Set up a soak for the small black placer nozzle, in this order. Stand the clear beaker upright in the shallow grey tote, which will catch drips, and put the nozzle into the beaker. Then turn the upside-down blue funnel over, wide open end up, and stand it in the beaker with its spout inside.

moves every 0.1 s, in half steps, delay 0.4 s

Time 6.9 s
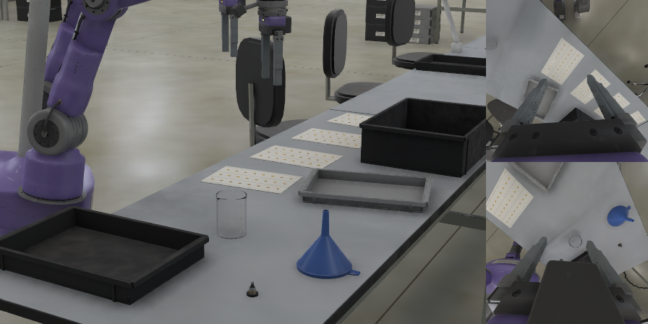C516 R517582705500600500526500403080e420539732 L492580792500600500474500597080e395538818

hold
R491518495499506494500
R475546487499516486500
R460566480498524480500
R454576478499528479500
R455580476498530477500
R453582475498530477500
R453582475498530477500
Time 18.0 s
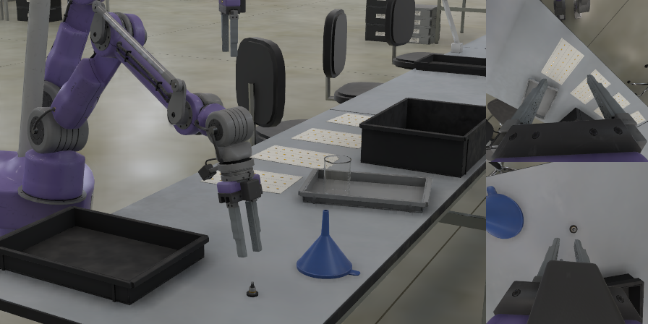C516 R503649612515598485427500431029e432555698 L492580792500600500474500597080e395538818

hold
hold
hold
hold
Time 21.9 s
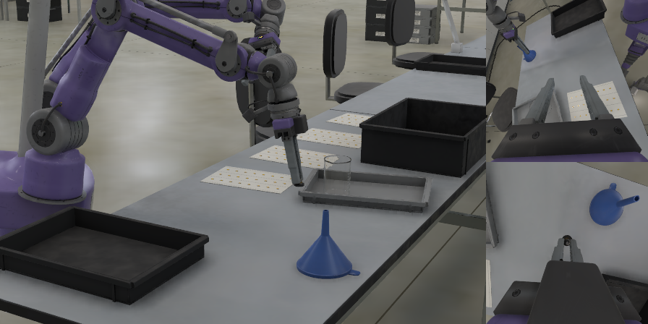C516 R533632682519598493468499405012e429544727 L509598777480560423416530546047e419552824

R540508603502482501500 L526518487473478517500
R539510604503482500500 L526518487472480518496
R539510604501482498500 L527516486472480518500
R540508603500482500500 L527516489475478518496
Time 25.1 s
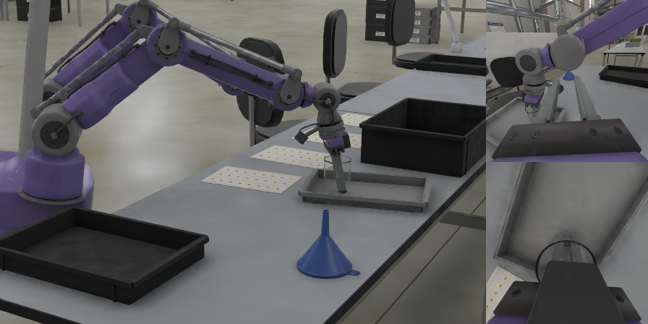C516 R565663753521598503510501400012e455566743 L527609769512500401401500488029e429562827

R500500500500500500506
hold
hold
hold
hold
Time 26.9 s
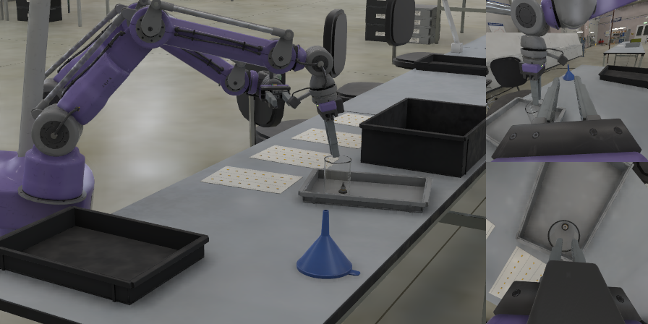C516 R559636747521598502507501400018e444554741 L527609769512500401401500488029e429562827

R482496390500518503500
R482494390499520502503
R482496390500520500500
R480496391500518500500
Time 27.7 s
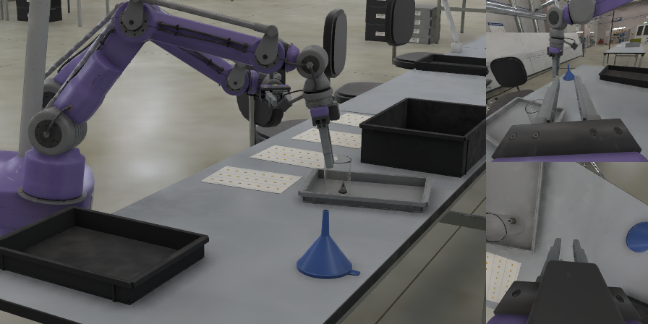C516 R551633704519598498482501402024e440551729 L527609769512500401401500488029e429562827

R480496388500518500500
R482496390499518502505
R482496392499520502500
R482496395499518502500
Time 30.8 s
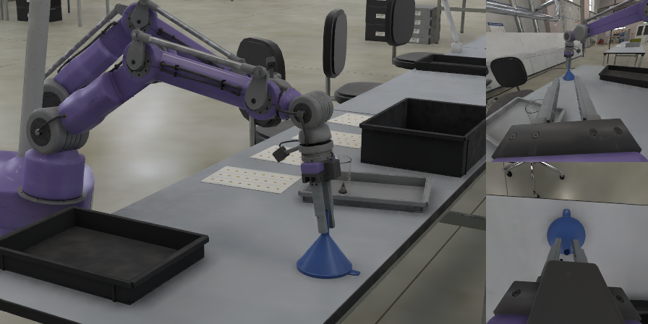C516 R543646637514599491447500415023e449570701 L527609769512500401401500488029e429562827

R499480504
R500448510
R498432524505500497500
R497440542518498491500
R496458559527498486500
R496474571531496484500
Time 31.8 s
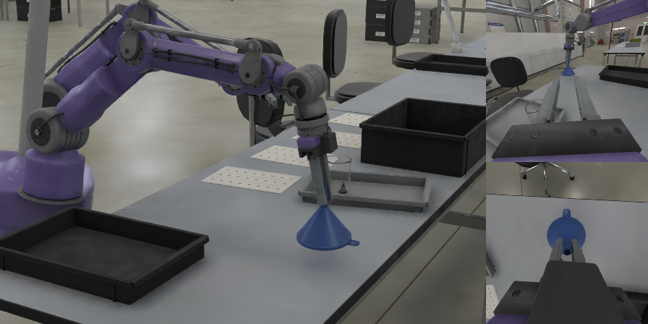C516 R543632646520598502448512415017e445563704 L527609769512500401401500488029e429562827

R494482583535496482500
R494482583535498482500
R493480582534496484500
R493480582534496484500
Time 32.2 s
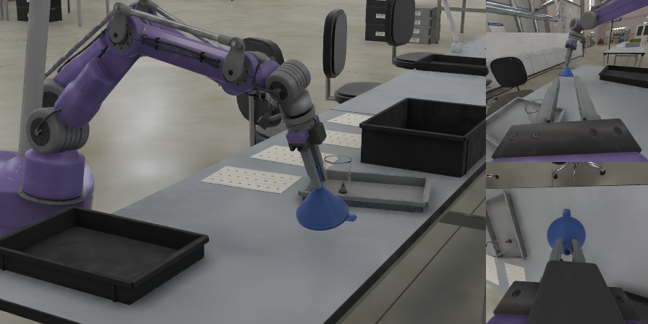C516 R542628663532592525453538420017e439555708 L527609769512500401401500488029e429562827

R494480580534496484500
R494480580534496484500
R494478580534496484500
R492478579532496483500
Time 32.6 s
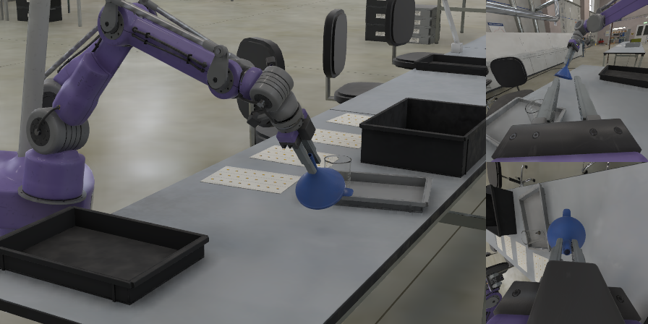C516 R540624681542578547461562432017e434550712 L527609769512500401401500488029e429562827

R492478579532496483500
R491478580534496484500
R492478579535496482500
R491476578535496482500
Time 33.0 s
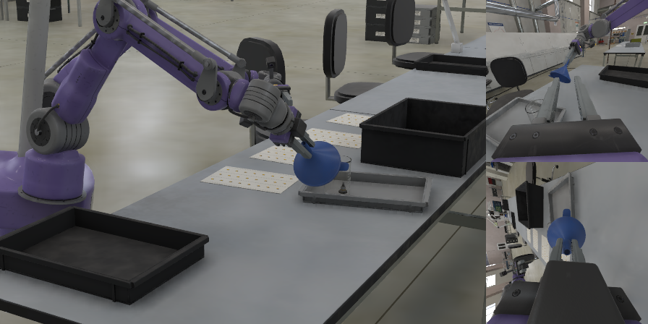C516 R539620698548558565472581449017e431547715 L527609769512500401401500488029e429562827

R490476575532496483500
R492478573531496484500
R492480566528496484500
R493484553523498488500
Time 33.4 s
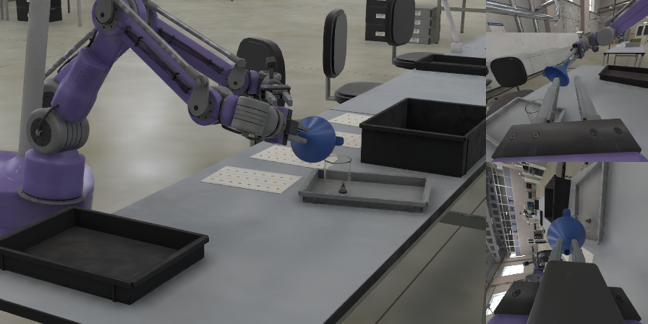C516 R537615715553534578484594470017e430546718 L527609769512500401401500488029e429562827

R495490535516498493500
hold
hold
hold
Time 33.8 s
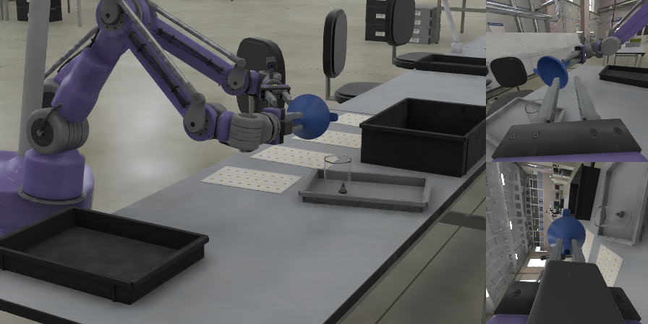C516 R535610731553508584497600492017e432547720 L527609769512500401401500488029e429562827

hold
L502500473500498500495
R500500500 L505502447501496498492
L507502438
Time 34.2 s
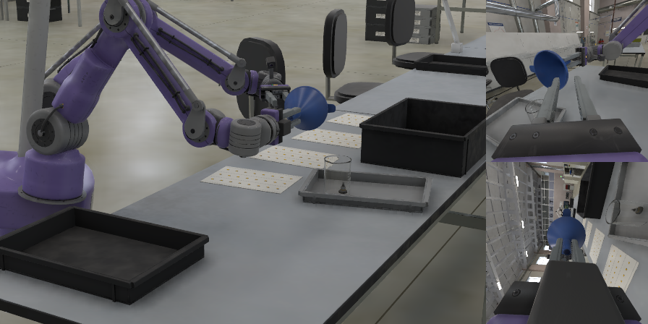C516 R534609735552500585500600500017e434547721 L527609769512500401401500488029e429562827

L507502447500498500492
L506500458500498500495
L504500470
L501500483
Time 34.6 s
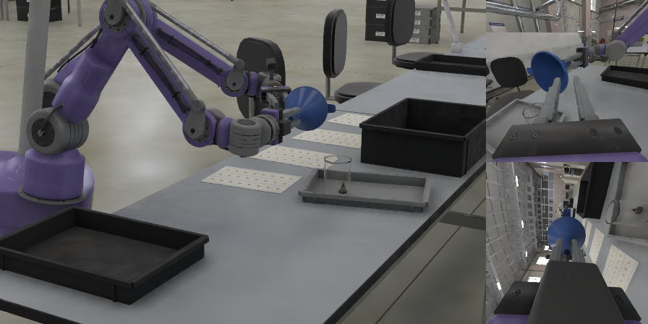C516 R534609735552501585500600499017e434547721 L527609762513501401401501487021e429561824

hold
hold
L499500502498500499493
hold
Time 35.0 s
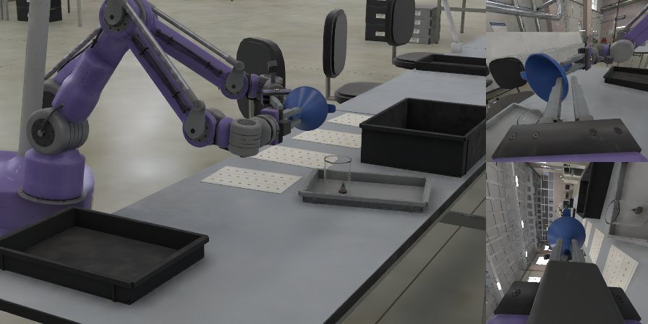C516 R534609735552501585500600499017e434547721 L529609754514501401401501486016e429562821

L500500500500500500497
hold
L500500500500500500497
hold
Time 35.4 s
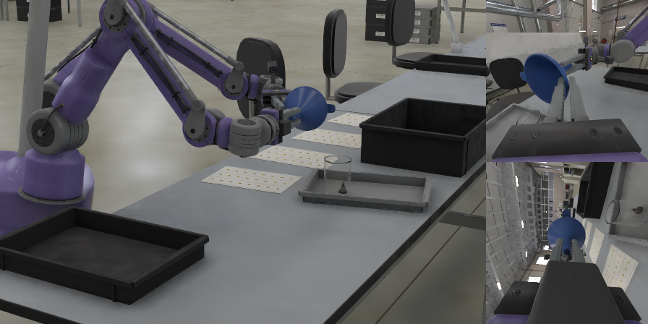C516 R534609735552501585500600499017e434547721 L528609753514500401401501486008e429562821

hold
R500500500500502500527
hold
L500500500500500500497
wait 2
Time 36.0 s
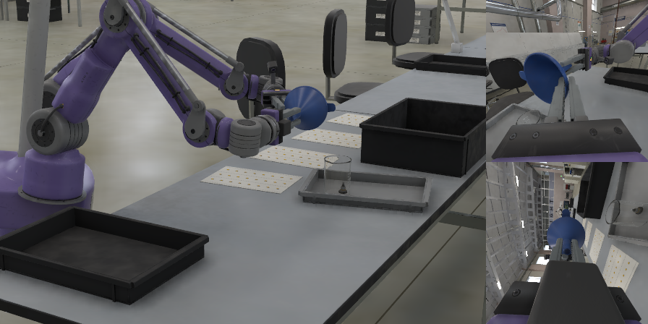C516 R534609735552500585500600500017e434547721 L528609753514500401401501486007e429562821

hold
R491500485 L507498511504500498500
R474500459 L518498525508500496500
R461500440 L524500527515500494500
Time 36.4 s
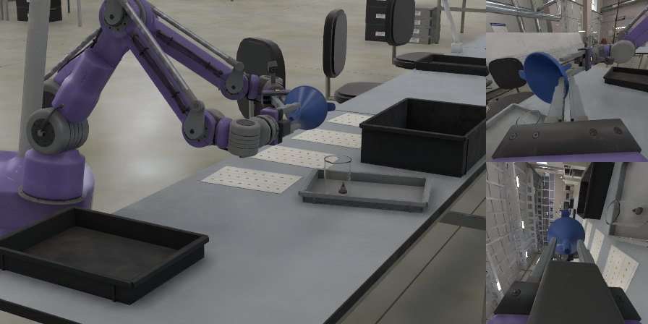C516 R534609735553500585500600500044e434547721 L529609753514500401401500486007e429562821

R458500435 L521504515525500492500
R463500441 L516504503533500488500
R470500452 L513502497534500487500
R481500469 L514502496534500487500
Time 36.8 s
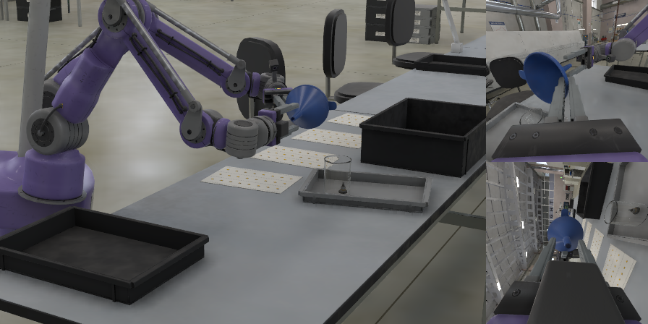C516 R532609732553500585500600500044e433547720 L530609756514503401401502486007e429562822

R492500488 L517504495536498488500
L518504497536498488500
L517502495533500488500
L515500497533500488500
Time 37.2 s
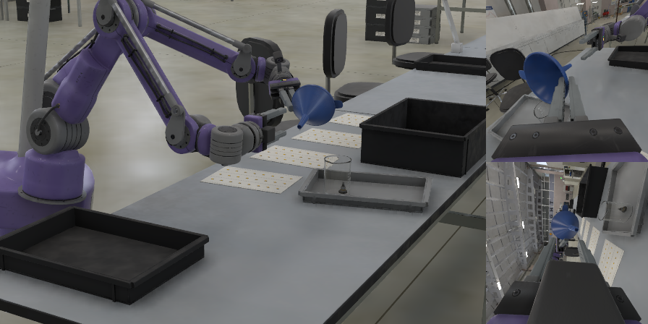C516 R524609719553500585500600500044e431547715 L534610758515523404402513488007e428560822

L517502495534500487500
R500500500 L517502495534500487500
L518500497534498487500
L517500498536498488500
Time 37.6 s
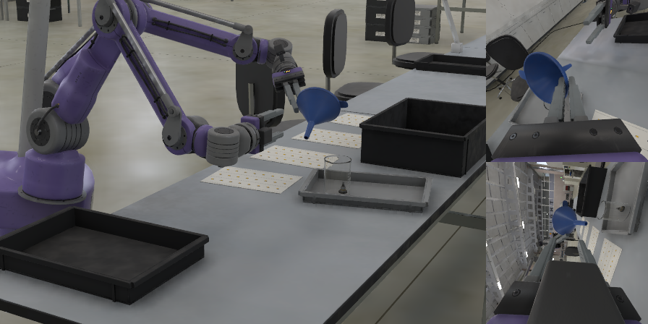C516 R523609717553500585500600500044e431547714 L538611757518545413403524492007e426558819

L517500498536500488500
L520500498533500488500
L520500498533500488500
L517498498534498487500
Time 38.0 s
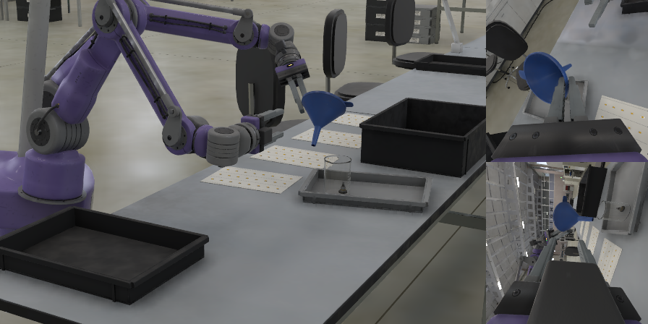C516 R523609718553500585500600500044e431547714 L541611756523564427406534500007e424557816

L517498498534500487500
L517498498534500487500
L518498500534500487500
L518496500534500487500
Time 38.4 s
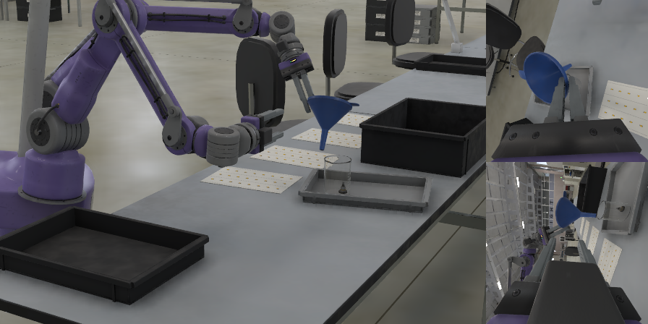C516 R523609718553500585500600500044e431547714 L545611756529578445409541509007e425558812

L518496500536498488500
L514496499529498490500
hold
L502500501
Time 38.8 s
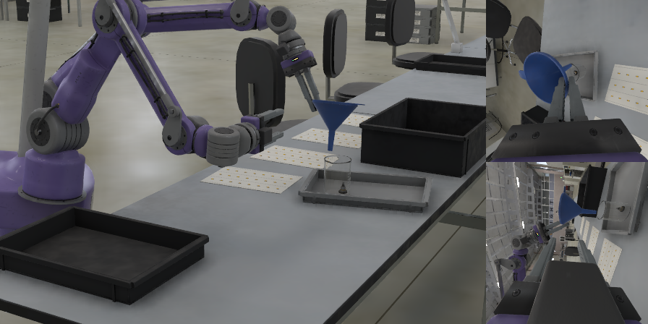C516 R523609718553500585500600500044e431547714 L549610756537586466413545520007e426560806

hold
hold
L500524503499500502500
L501548506
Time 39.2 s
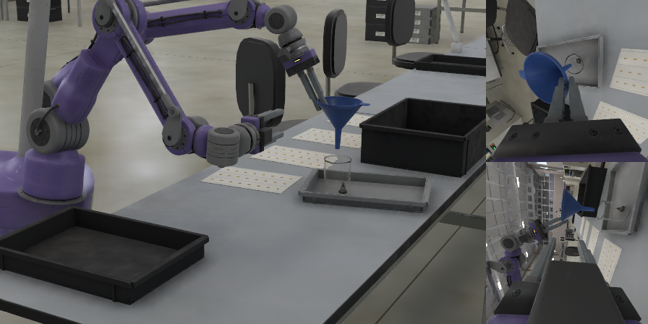C516 R523609717553500585500600500044e431547714 L552610755543589483416546529007e428564801

L501558506499500502500
L499558502
L500560500
L500558500
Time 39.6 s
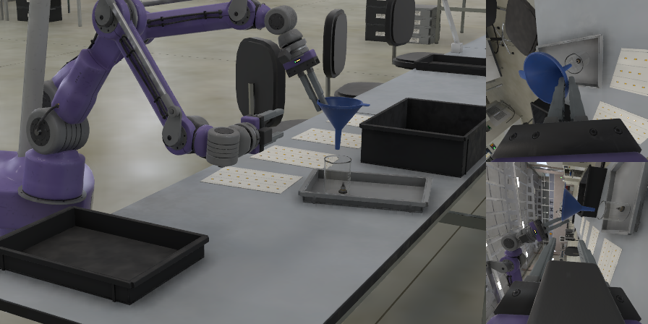C516 R523609717553500585500600500044e431547714 L552613756543589483416546528007e428563802

L500550500
L500540500
L500530500
L500522500
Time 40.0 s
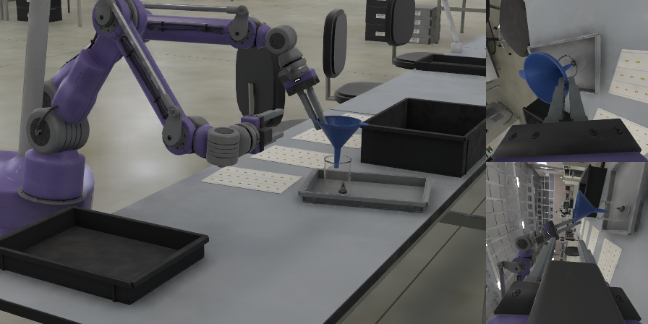C516 R523609717553500585500600500044e431547714 L552624756543589482416546528007e428563803

L500518500
L500516500
hold
hold
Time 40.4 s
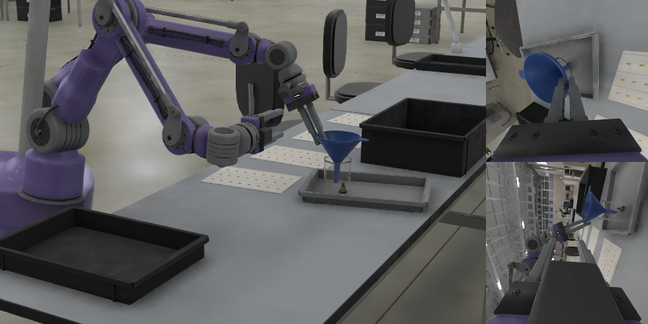C516 R523609718553500585500600500044e431547714 L552633756542589482416546528007e428564803

hold
L500500500500500500519
hold
hold
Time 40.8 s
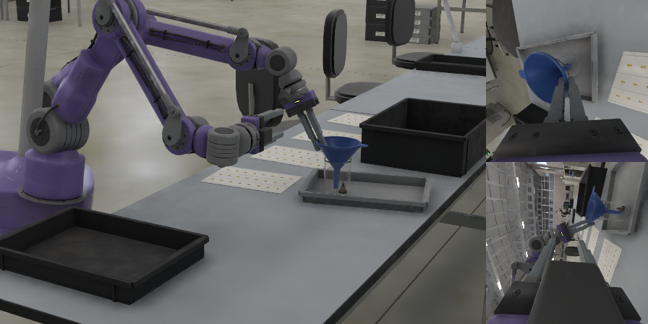C516 R523609718553500585500600500044e431547714 L552636756542589482416546528007e429565803

hold
hold
hold
L495488503
L485468506
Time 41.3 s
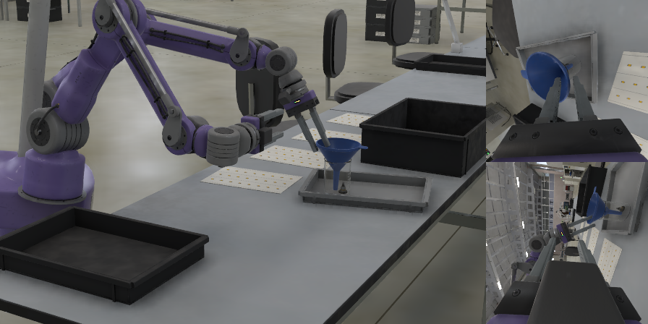C516 R523609718553500585500600500044e431547714 L552636756542589483416546528026e429565803

L477454509500500500504
L470450512
L462450515500500500524
L448450519
L442452520500500500526
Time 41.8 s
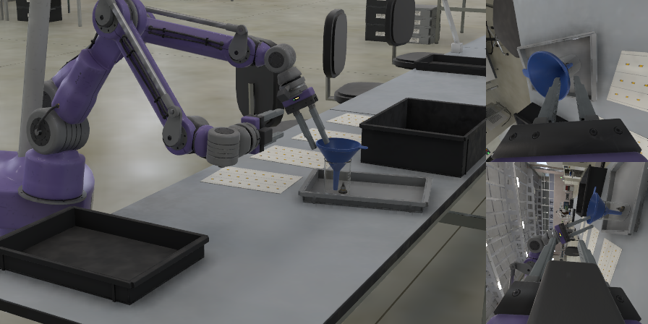C516 R523609717553500585500600500044e431547714 L551633757542589483416546528026e427562803

L444456518
L452462518502500501515
L463470514
L475480508
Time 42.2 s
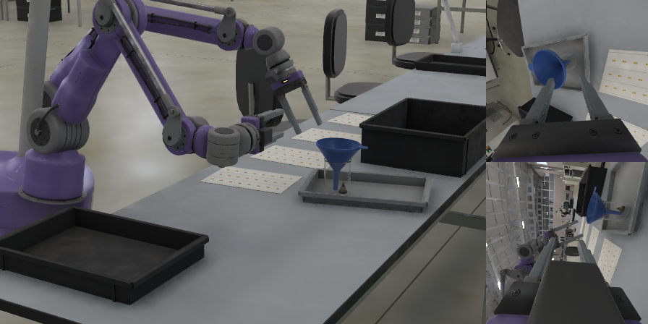C516 R523609717553500585500600500044e431547714 L542623760542589482416546528052e419553807

L489492504
hold
hold
hold
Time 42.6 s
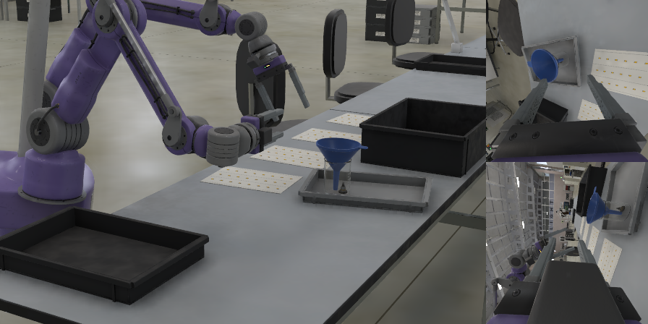C516 R523609718553500585500600500044e431547714 L532614764542589483416545528080e409545811

hold
hold
hold
hold
